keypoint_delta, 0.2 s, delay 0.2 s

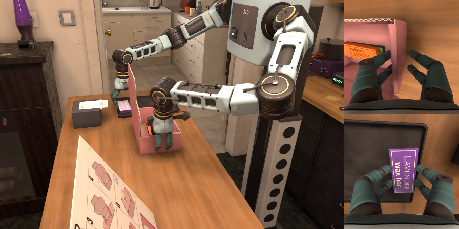R -213 545 1177, -2 100 0, -96 -2 -28, 47, tips 18 -27 130, 19 36 130, -19 37 130, -19 -26 131. L -34 523 816, -7 96 25, 24 26 -93, 28, tips 18 22 131, 19 -22 131, -19 -22 131, -19 21 131. Base. Camera 570, 1 45 89, 100 -1 0

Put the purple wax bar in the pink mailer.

R518428499483499494528502508t500511498i500475496m500475496r500524493 L500500500500501496498499504t500500500i500500499m500500500r500500500 B500500500
